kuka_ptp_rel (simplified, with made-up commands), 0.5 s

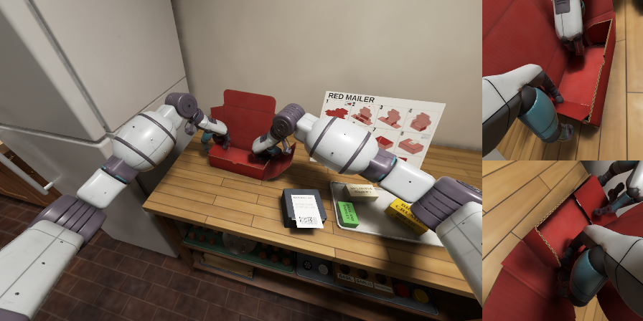R joints 79 38 -62 95 59 -71 -29, 774 -140 26, 20 -35 -91, 33 90 -28, 0, tips 25 43 133, 30 65 135, 9 55 78. L joints 73 26 -42 83 64 -76 -36, 823 90 59, 9 9 -99, -37 93 5, 33, tips 22 -21 153, 22 -95 154, 9 -54 86. Torso joints 486. Base. Head -2 44. Camera 192 -2 594, 71 -2 -70, -3 -100 0

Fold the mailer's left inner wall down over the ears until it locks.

R: PTP_REL {A1 -0.06, A2 -0.02, A3 -0.04, A4 -0.01, A5 -0.04, A6 0.03, A7 0.02}
L: PTP_REL {A1 -0.79, A2 0.52, A3 -0.70, A4 2.13, A5 -3.27, A6 2.84, A7 4.27}
L: GRIP(26.8)
